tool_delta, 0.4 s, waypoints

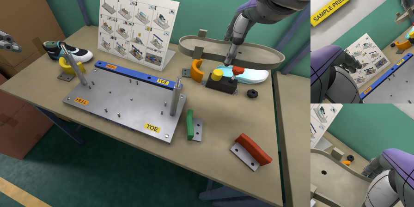R 192 222 332, -6 100 2, 28 0 96, 72, tips 16 1 126, 21 87 126, 4 90 125, -13 99 123. L -310 181 208, 19 94 28, -54 34 -77, 96, tips 15 12 123, 21 -106 124, 4 -106 125, -13 -107 122. Base. Head 0 54. Camera 494, 0 81 58, 100 0 0

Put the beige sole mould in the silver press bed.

R599483487500501498485t500521500i500487499m500494500r500500500 L500500501499500500500i500500500m500500500 B500500500
